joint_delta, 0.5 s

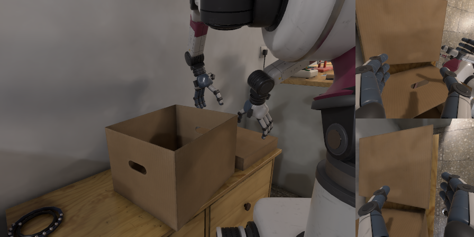R joints 104 -1 59 92 54 70 60, 582 46 171, 46 -7 -89, -60 -76 -25, 112, tips 0 -65 145, 23 64 147, 0 64 147, -23 64 147. L joints 128 3 -5 63 27 -57 22, 689 222 248, -11 -32 -94, -70 -64 30, 112, tips 0 66 145, 23 -64 147, 0 -64 147, -23 -64 146. Torso joints 110. Camera -296 308 492, 95 7 -31, 7 -100 -3

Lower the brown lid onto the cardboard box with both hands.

R587507516573475557550501t500499500i500500500m500500500r500500500 L658524530631467568491501t500501500i500500500m500500500r500500500 T449
